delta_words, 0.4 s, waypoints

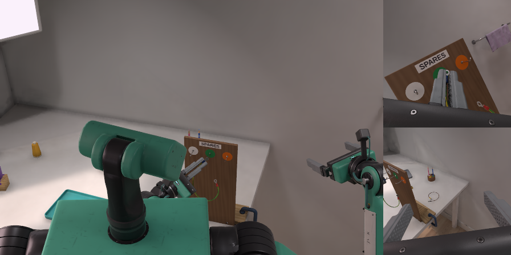R 355 843 1118, -33 32 88, 90 -15 40, 110. L 15 979 1262, 75 -24 62, 61 60 -51, 5. Base. Camera 2008, -1 56 83, 100 2 0

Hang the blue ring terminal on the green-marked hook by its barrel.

R right 0 tipaway 0 L right 2 down 4 away 8 tipaway 3 cw 2 tipright 2 close 5 B500500500
